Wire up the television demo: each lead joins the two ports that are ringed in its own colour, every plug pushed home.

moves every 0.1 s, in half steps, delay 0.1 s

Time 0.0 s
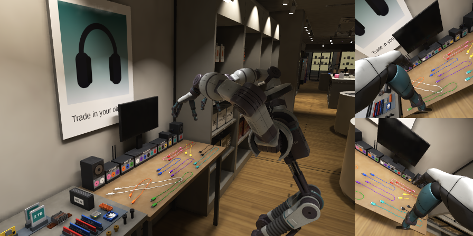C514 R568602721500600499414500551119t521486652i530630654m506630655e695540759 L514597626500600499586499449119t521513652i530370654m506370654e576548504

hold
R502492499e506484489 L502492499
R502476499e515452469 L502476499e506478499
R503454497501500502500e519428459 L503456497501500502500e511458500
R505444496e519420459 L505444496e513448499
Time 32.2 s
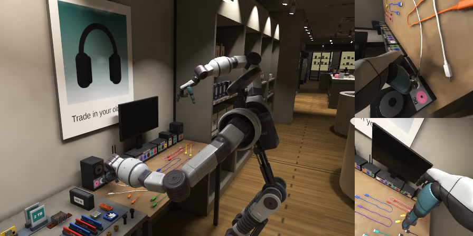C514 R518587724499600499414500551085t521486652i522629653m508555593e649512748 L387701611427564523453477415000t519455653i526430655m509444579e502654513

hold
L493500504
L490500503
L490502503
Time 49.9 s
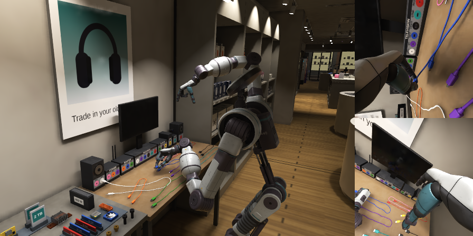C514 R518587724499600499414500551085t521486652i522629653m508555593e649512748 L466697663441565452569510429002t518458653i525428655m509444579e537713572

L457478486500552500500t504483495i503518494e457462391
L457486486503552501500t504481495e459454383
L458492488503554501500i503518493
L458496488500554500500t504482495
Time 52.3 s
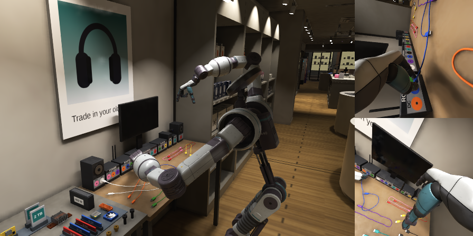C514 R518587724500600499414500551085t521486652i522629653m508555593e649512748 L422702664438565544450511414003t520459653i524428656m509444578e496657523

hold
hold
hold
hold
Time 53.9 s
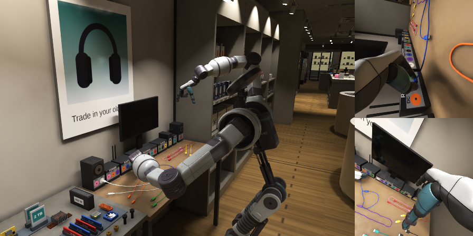C514 R518587724500600499414500551085t521486652i522629653m508555593e649512748 L419702663437565543452510413002t518459653i525429656m509444579e496657523

L498500504
L497500502
L496500500
L496500500t503487497i501512496
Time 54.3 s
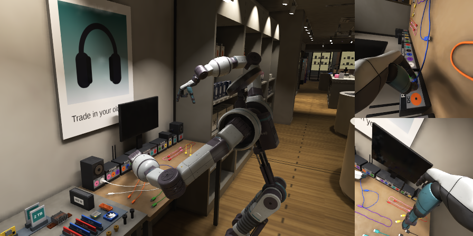C514 R518587724500600499414500551085t521486652i522629653m508555593e649512748 L419702663437565543452510413002t518459653i525429656m509444579e496657523

L496500505t503485496i502514495
Lt503483495i502516494
L493502504t504481494i503518493
L490502503t504479494i503519493
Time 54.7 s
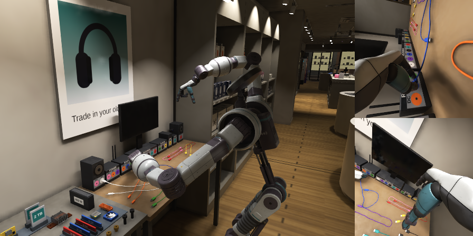C514 R518587724499600499414500551085t521486652i522629653m508555593e649512748 L419702663437565543452510413002t518459653i525429655m509444579e496657524

L490502503t503477493i503521492
L489502504t503478493
L490502506
hold
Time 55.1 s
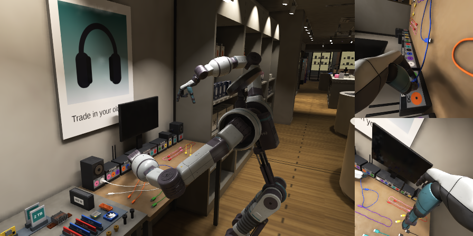C514 R518587724499600499414500551085t521486652i522629653m508555593e649512748 L418702664438565543452511413002t518459653i524429655m509444579e495657525

L499502498
hold
L498502501
hold
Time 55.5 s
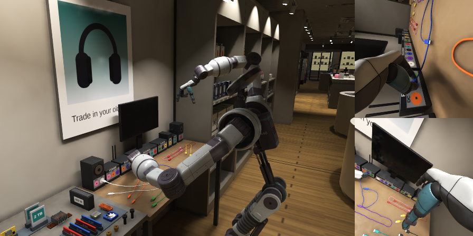C514 R518587724500600499414500551085t521486652i522629653m508555593e649512748 L418702664437565543452511413002t518458653i524429655m509444579e495657525

hold
hold
hold
L497500502t504470489i505528488
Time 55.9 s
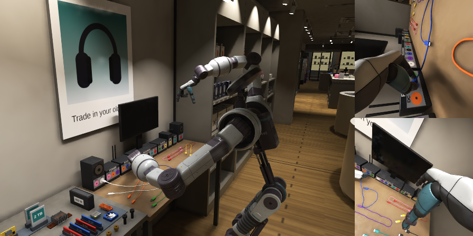C514 R518587724499600499414500551085t521486652i522629653m508555593e649512748 L418702664437565543452511413002t518458653i524429655m509444579e495657525

L493502504t505468487i506530486
L491502505i506531486
L488502507500502500500
L483502507
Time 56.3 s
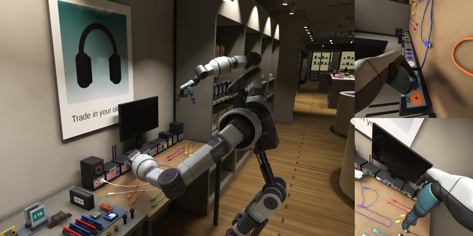C514 R518587724499600499414500551085t521486652i522629653m508555593e649512748 L417702664438565543451511413001t518458653i524429655m509444579e495658525

L482502508501502502500
L478502510501502502500
L477502511t506468488
L477502511500502500500
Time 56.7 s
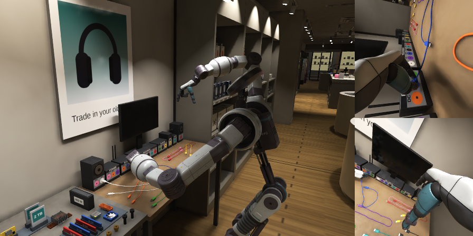C514 R518587724499600499414500551085t521486652i522629653m508555593e649512748 L416702665439565544450511414001t519458653i524429655m509444579e495659527

L474502511
hold
L495506503500500500500
L497504502500498500500
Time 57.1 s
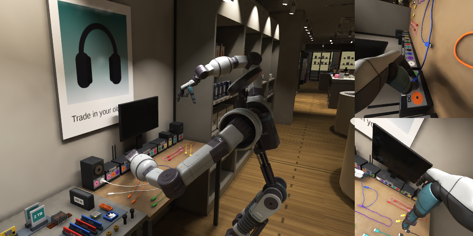C514 R519586723499600499414500551085t521486652i522629653m508555593e649512748 L416702665439566545449511415001t520458653i524429655m509444579e495659527

hold
L493502504
hold
hold
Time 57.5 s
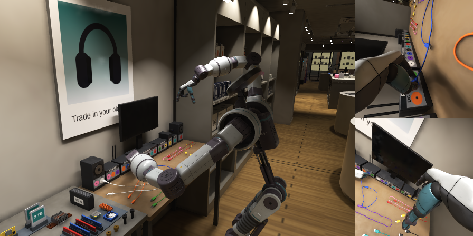C514 R518587724499600499414500551085t521486652i522629653m508555593e649512748 L416702665439566544450511414001t519458653i524429655m509444579e495659527

hold
hold
hold
hold
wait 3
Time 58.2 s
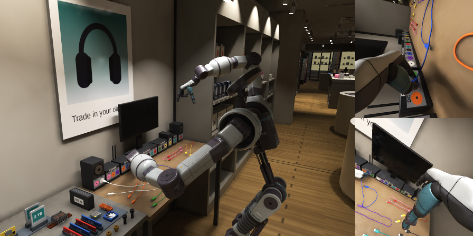C514 R518587724499600499414500551085t521486652i522629653m508555593e649512748 L416702665439566544450511414001t520458653i524429655m509444579e495659527

hold
hold
hold
hold
hold
hold
hold
hold
Lt506469488
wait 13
L498502501
hold
hold
hold
L500500500
hold
hold
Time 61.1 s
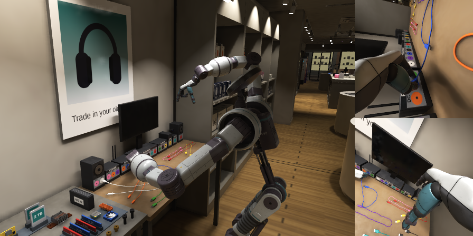C514 R518587724500600499414500551085t521486652i522629653m508555593e649512748 L417702665439566544450511414001t519458653i524429655m509444579e495659527

hold
Lt506471490i505528488
L497500502t503487497i502513496
L495502503501498502500t500501500i499500500
L495502503i499500500
Li500499500
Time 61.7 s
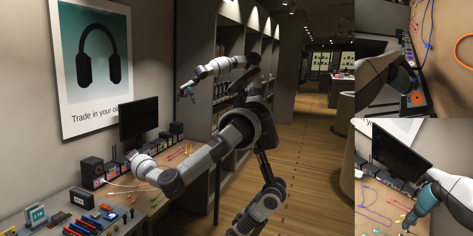C514 R518587724499600499414500551085t521486652i522629653m508555593e649512748 L416702665438565544450511414002t520459653i524428656m509444579e495659527

Lt500500499
Lt500501499i500499499
Lt500505500i499494499m500501502
Lt501509500i498490498m500499505
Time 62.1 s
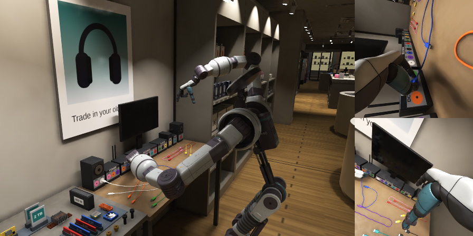C514 R518587724500600499414500551085t521486652i522629653m508555593e649512748 L416702665438565544451511414005t519461653i524426655m509444579e495659527

L500500500i498489499m500500506
Lt502504500i499494500m500501509
Lt501500500m500502507
Li500501500m500501503
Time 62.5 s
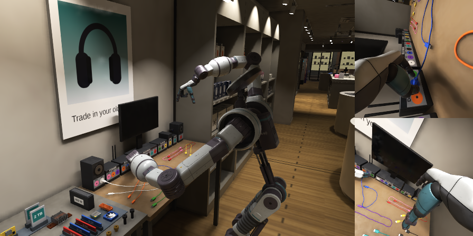C514 R518587724500600499414500551085t521486652i522629653m508555593e649512748 L416702665438565544451511414018t521468653i523415654m509445587e495659527

Lm500500503
L500498500i500501500m500500503
L506486499500496500500
L516470495500492500500m500500502
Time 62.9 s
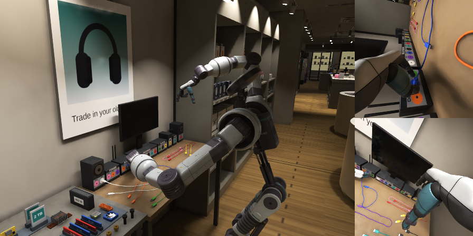C514 R518587724500600499414500551085t521486652i522629653m508555593e649512748 L416701665437565543451511413016t521468653i523416655m509446592e495658526

L523464496499484498500e502482480
L528468500498476497500e511504487
L529472506500470496500e516522495
L525478506501468497500
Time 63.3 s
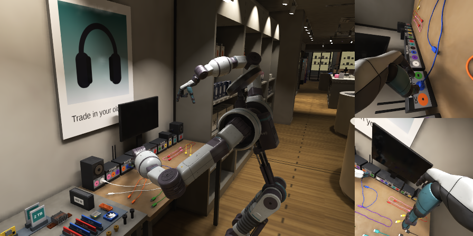C514 R518587724500600499414500551085t521486652i522629653m508555593e649512748 L421694665433567532466511407016t521467653i523416655m509446592e497658523

L520482507499470498500
L515490505499476498500
L508492502502482499500
L504498500500490500500
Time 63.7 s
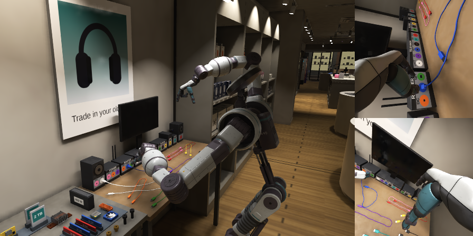C514 R518587724500600499414500551085t521486652i522629653m508555593e649512748 L425692665429568520483511402016t521467653i523416655m509446592e500666526

hold
hold
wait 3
L501500502
hold
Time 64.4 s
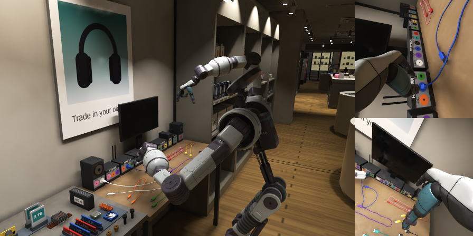C514 R518587724500600499414500551085t521486652i522629653m508555593e649512748 L425692665429568519484511402016t521467653i523416655m509446592e500667527

hold
hold
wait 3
L500498500e489476493
L501498502e478456485
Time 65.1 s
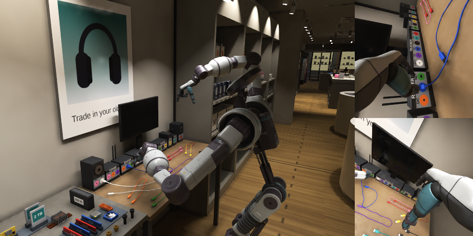C514 R518587724500600499414500551085t521486652i522629653m508555593e649512748 L425692666429568519485511402016t521467653i523416655m509446592e499665526

L499498503e473448486
Le477450488
Le478450490
L501500502e479450492
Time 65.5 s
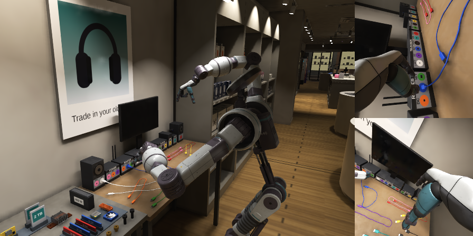C514 R518587724500600499414500551085t521486652i522629653m508555593e649512748 L425691666428567518485511402016t521467653i523416655m509446592e495657525

Le480454493
Le483454494
Le484456496
L500498500e484456496
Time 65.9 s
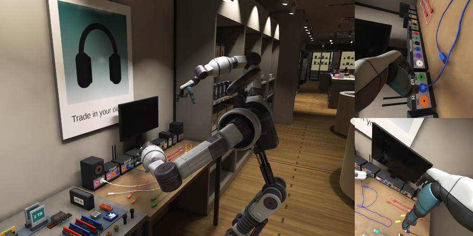C514 R518587724500600499414500551085t521486652i522629653m508555593e649512748 L425691666428567518485511402016t521467653i523416655m509446592e490645523

L503500501e483458498
Le484458500
Le487460501
L500500500
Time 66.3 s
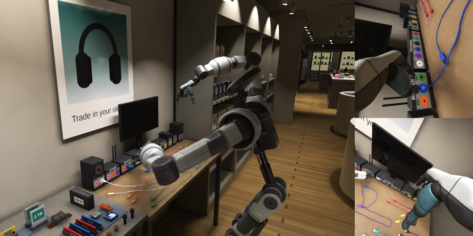C514 R518587724500600499414500551085t521486652i522629653m508555593e649512748 L425691666428567518485511402016t521467653i523416655m509446592e488639523

hold
hold
L500500500500502500500
hold
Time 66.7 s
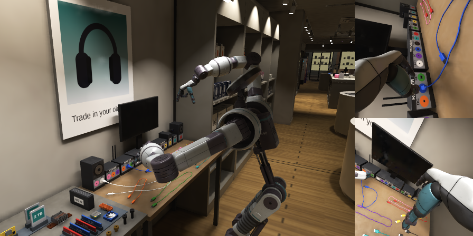C514 R518587724500600499414500551085t521486652i522629653m508555593e649512748 L425692666429568518485511402016t521467653i523416655m509446592e487636523

hold
L507498505501490497500
L514496508501478497500
L520494511501466497500
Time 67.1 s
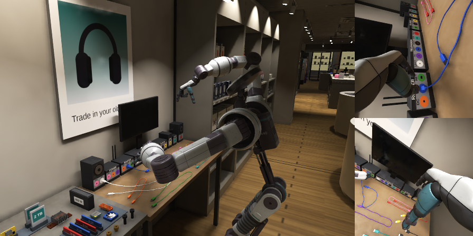C514 R518587724500600499414500551085t521486652i522629653m508555593e649512748 L427691666428568514492511401016t521467653i523416655m509446592e487639524

L521492513501456497500e495546542
L525494515501450495500
L526494517501448495500
L526500517501448495500
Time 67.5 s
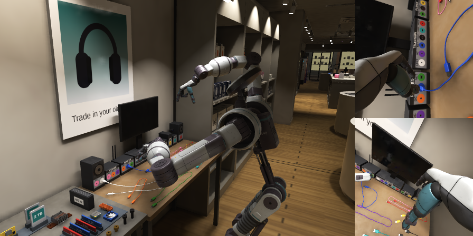C514 R518587724500600499414500551085t521486652i522629653m508555593e649512748 L432690668430571490526511404016t521467653i523416655m509446592e486649535

L525498518502448496500
L525500518501448497500e488544595
L523500516501448497500
L522500517502448496500
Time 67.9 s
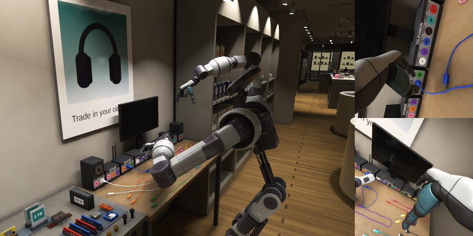C514 R518587724500600499414500551085t521486652i522629653m508555593e649512748 L436690670439573470555512417016t521467653i523416655m509446592e484657549

L523504516501448495500
L523506516502448496500e501532601
L523506516502448496500e504526597
L520506514501454497500
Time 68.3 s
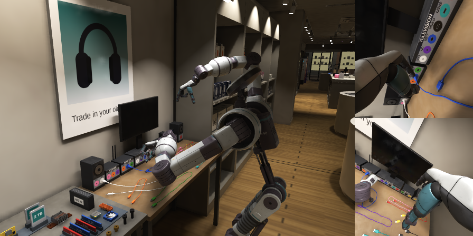C514 R518587724500600499414500551085t521486652i522629653m508555593e649512748 L443691673459576450585512448016t521467653i523416655m509446592e485666574

L515506514502462499500e517528573
L511510510502472499500e552574565
L507514505502480499500e591616565
L505518497499486498500e589604552
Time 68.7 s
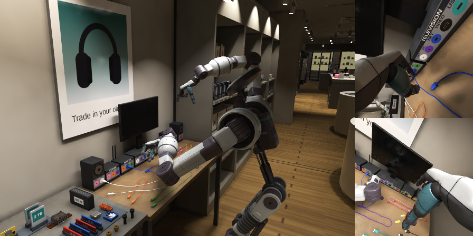C514 R518587724500600499414500551085t521486652i522629653m508555593e649512748 L446692675471578445593511466016t521467653i523416655m509446592e490674585

Le547550528
L499502498
hold
L499502498498500501500
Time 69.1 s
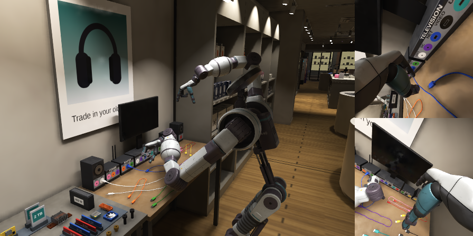C514 R518587724499600499414500551085t521486652i522629653m508555593e649512748 L446694675473578443595511470016t521467653i523416655m509446592e501688591

L500500500
hold
hold
hold
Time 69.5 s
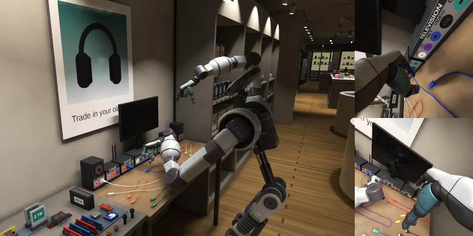C514 R518587724500600499414500551085t521486652i522629653m508555593e649512748 L446694675473577442595511470016t521467653i523416655m509446592e501687591

hold
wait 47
L503516501492500502500t500501500
L506532503484502505500t501495499i501505499m500500499
L509546504479504508500t500499500i500501500m500500501
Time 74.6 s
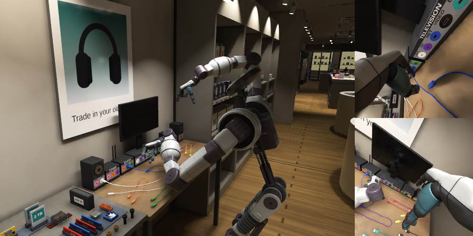C514 R518587724500600499414500551085t521486652i522629653m508555593e649512748 L446695675472576441595511470016t521468653i523416655m509446592e501687592

L506550503479502508500t501494499i501506499m500500499
L505550501484502505500t501488497i502512497m500500497
L503546501492502502500t500499500i500501500m499500500
L500540500t499505501i499495501
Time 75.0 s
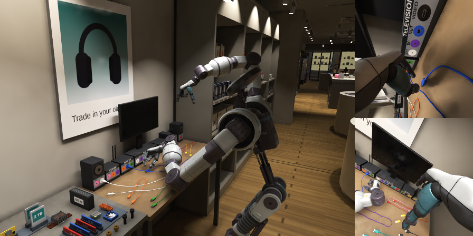C514 R518587724500600499414500551085t521486652i522629653m508555593e649512748 L448705675468565431594511467007t522462652i524423654m509446591e503689593

L500532500
L500524500500500500500i499495501m500500501
L500518500
L500512500t502501501e498498497
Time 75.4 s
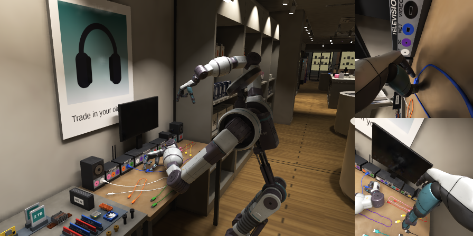C514 R518587724500600499414500551085t521486652i522629653m508555593e649512748 L448712675467564431593511466013t519465652i523418654m508446593e505691592

Lt504502501
Lt506503501
Lt507503501
Lt508503502
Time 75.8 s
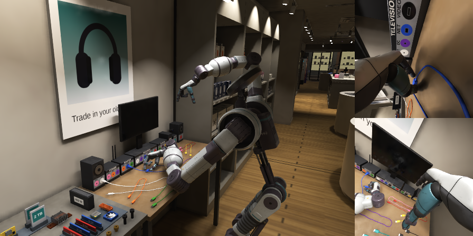C514 R518587724500600499414500551085t521486652i522629653m508555593e649512748 L448712676468564430594511466013t517465652i523418655m508446593e505691593

Lt507501501i500501500
Lt505497501i500505500
Lt504496500
Li500505500
Lt505495500i501505500
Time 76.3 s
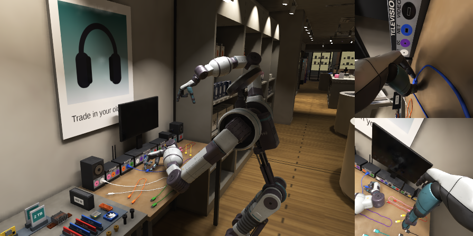C514 R518587724499600499414500551085t521486652i522629653m508555593e649512748 L448712676468564430594511466009t517463653i523422655m508446593e505691593

Li501505500
Li501506500
Lt505495501i501506500
Li501507500
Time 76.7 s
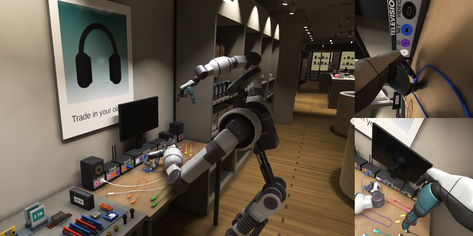C514 R518587724499600499414500551085t521486652i522629653m508555593e649512748 L448712675467564431593511466005t517461653i524425656m508446593e505691593

Lt504495500i501508499
Li501507498
Lt505489497i502512496m500500497
Lt505483495i503518493m500501496
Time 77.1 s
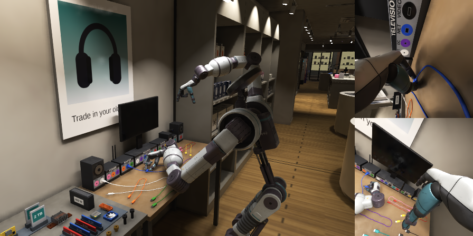C514 R518587724499600499414500551085t521486652i522629653m508555593e649512748 L448712676467564431593511466002t517459654i524427656m508446592e505691593

Lt505482494i503519493
Lt505482495i503520493m500500496
Lm500500496
Lt505483495
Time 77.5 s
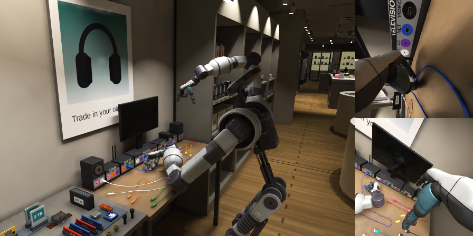C514 R518587724499600499414500551085t521486652i522629653m508555593e649512748 L448712675467564431593512466000t518457653i524427656m508446587e505691592

Lm500500496
hold
Lm501500496
L501506497
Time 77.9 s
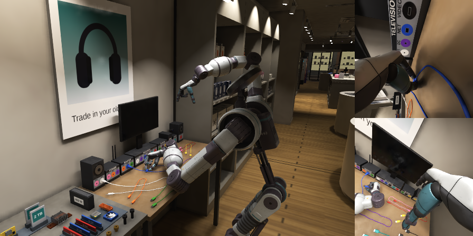C514 R518587724499600499414500551085t521486652i522629653m508555593e649512748 L448712675467564431593512466000t518457653i524427656m509446583e505691592

L501486497501502497500m500500497
L502462499499506498500
L507438508500520500500t504485496i503518494m500499498
L515430517500534500500t504490497i502513496m500499498
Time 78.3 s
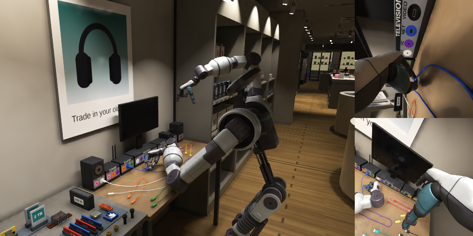C514 R518587724500600499414500551085t521486652i522629653m508555593e649512748 L448707676465564432592511463000t518458653i524428656m509446580e503690592

L518438522500546500500t504491498i502512497m500498498e474476455
L518456522500552500500t504489497i502513496e476476442
L518474522500556500500t503486496i502515495e482480434
L517484525500556500500t503484495i502516494e486480432
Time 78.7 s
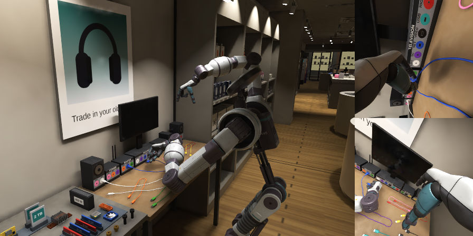C514 R518587724499600499414500551085t521486652i522629653m508555593e649512748 L451695681443564448574511433002t519459653i524428656m509444578e498685583

L517490525500556500500t503482495i503517494e485478430
L516494523500556500500t504481494i503519493e485474427
L516498523499556498500e486470425
L514500524501558497500e484464426
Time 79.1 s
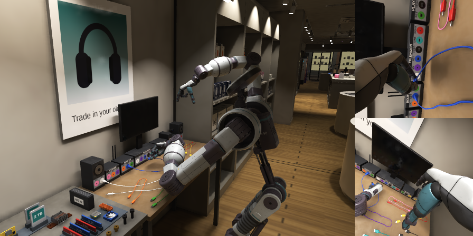C514 R518587724499600499414500551085t521486652i522629653m508555593e649512748 L454693689426564478536510407002t518459653i524429656m509444578e494679565

L511504523502558499500e484458428
L510506524500558500500
L505504527499558498500
L501512530501558497500
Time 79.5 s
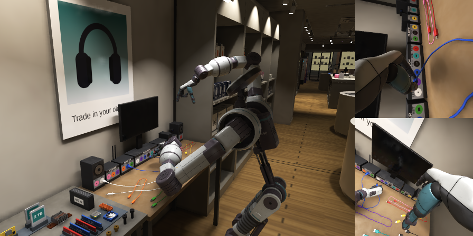C514 R518587724499600499414500551085t521486652i522629653m508555593e649512748 L456694695423564505501509400002t518458653i524429656m509444578e492672555

L491516533501556497500
L486520536501552497500
L476524537501544497500
L468528537501536497500
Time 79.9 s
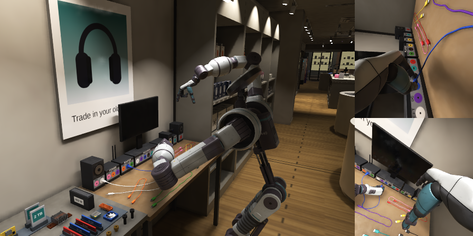C514 R518587724500600499414500551085t521486652i522629653m508555593e649512748 L454698704433565535461509408002t518458653i524429656m509444578e484656549

L464526530501522497500
L468522521499510498500
L481514511499504498500t504484495i503516494
Lt504489497i502511496
